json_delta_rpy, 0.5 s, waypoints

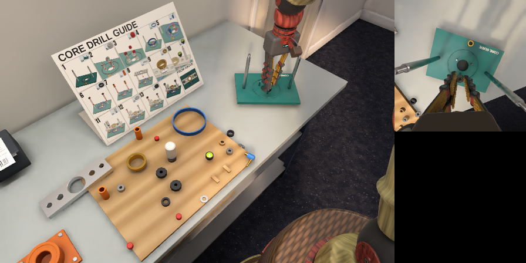R 519 -375 79, -1 1 -100, -41 -91 -1, 18. Camera 170 294 700, 46 -42 -78, -69 -72 -1

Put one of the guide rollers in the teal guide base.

{"arm": {"position": {"x": 0.0, "y": -0.1, "z": -8.0}, "rotation": {"roll": -0.4, "pitch": -0.1, "yaw": 0.0}, "grip": 0.07}}
